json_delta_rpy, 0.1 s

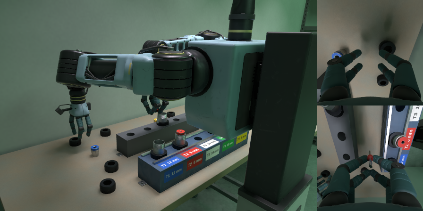R 334 61 204, 0 0 -100, -100 -1 0, 6, tips 18 -11 130, 19 12 131, -19 5 128, -19 -6 128. L 596 240 73, -1 0 -100, 100 1 -1, 37, tips 18 27 131, 19 -27 131, -19 -26 131, -19 27 131. Base. Camera -296 598 490, 71 -63 -31, -66 -75 2

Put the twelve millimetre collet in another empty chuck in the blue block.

{"right": {"position": {"x": 0.5, "y": 0.2, "z": -0.2}, "grip": 0.00}, "left": {"position": {"x": 0.7, "y": 0.1, "z": -0.4}, "grip": 0.34}, "base": {"forward": -14.9, "left": -4.8, "turn_left": 0.1}}
